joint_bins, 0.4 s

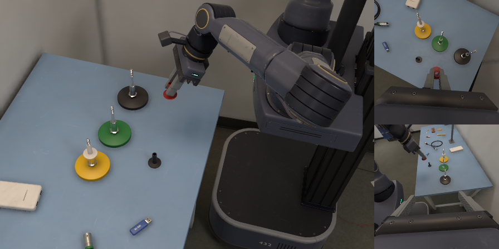R joints -2 19 8 98 30 62 88, 444 -39 284, 0 76 -65, 100 -4 -5, 110. L joints 89 35 109 130 104 -72 72, 373 304 182, 38 17 -91, 39 -92 -1, 11. Torso joints 492. Camera 184 1090 1046, 11 -62 -78, -97 -24 5

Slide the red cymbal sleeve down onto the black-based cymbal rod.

128 128 128 128 128 128 128 255 36 139 60 87 118 132 103 0 127
